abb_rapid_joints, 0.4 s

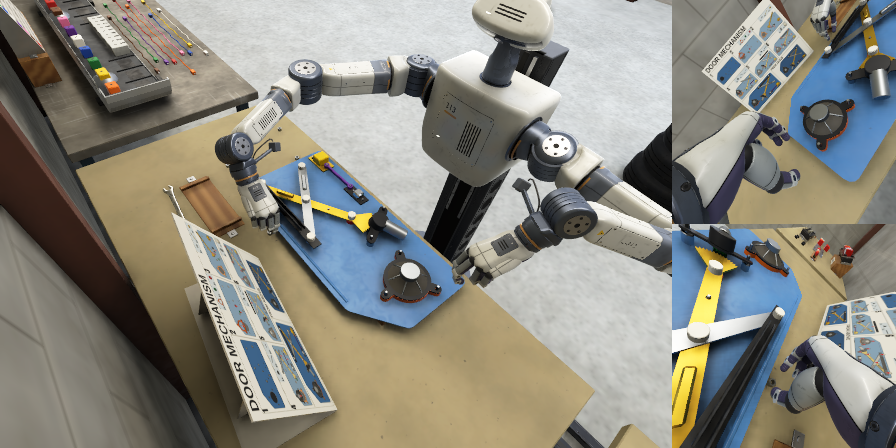R joints 90 31 -95 57 127 -71 -71, 655 -161 42, 0 0 -100, 2 100 0, 16, tips 15 25 124, 15 69 126, 6 44 74, -10 41 66, -21 40 59. L joints 60 87 -39 131 90 -72 21, 422 299 162, 0 -1 -100, -91 42 0, 47, tips 15 -16 124, 24 -78 125, 6 -78 125, -10 -41 66, -21 -39 60. Torso joints 614. Base. Camera 946 420 826, -43 -47 -77, -78 62 6
T_ROB_R: MoveAbsJ [89.5,31.2,-94.7,56.7,127.1,-71.0,-71.0], vmax, fine, tool0;
T_ROB_R: g_MoveTo 16.0;
T_ROB_R: Set_thumb [14.8,25.4,124.2];
T_ROB_R: Set_index [14.9,69.0,125.7];
T_ROB_R: Set_middle [6.3,43.7,74.0];
T_ROB_R: Set_ring [-9.8,40.7,65.5];
T_ROB_R: Set_little [-21.2,39.5,59.2];
T_ROB_L: MoveAbsJ [60.0,86.6,-39.4,131.3,89.9,-71.6,21.0], vmax, fine, tool0;
T_ROB_L: g_MoveTo 46.5;
T_ROB_L: Set_thumb [15.3,-16.1,124.4];
T_ROB_L: Set_index [23.9,-77.6,125.3];
T_ROB_L: Set_middle [6.3,-77.6,125.3];
T_ROB_L: Set_ring [-9.8,-40.6,65.8];
T_ROB_L: Set_little [-21.1,-38.8,60.0];
Set_torso [614.5];
Set_base [0.0,0.0,0.0];

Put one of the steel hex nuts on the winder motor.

T_ROB_R: MoveAbsJ [88.5,31.0,-94.4,56.2,126.9,-70.5,-71.5], vmax, fine, tool0;
T_ROB_R: g_MoveTo 15.9;
T_ROB_R: Set_thumb [14.7,25.5,124.2];
T_ROB_R: Set_index [14.5,69.0,125.5];
T_ROB_R: Set_middle [6.4,43.7,73.8];
T_ROB_R: Set_ring [-9.9,40.7,65.3];
T_ROB_R: Set_little [-21.0,39.6,58.8];
T_ROB_L: g_MoveTo 46.3;
T_ROB_L: Set_thumb [15.4,-16.2,124.4];
T_ROB_L: Set_index [23.9,-77.5,125.3];
T_ROB_L: Set_middle [6.4,-77.5,125.3];
T_ROB_L: Set_ring [-9.8,-40.7,65.8];
T_ROB_L: Set_little [-20.9,-38.7,60.0];
Set_base [0.0,0.1,0.0];
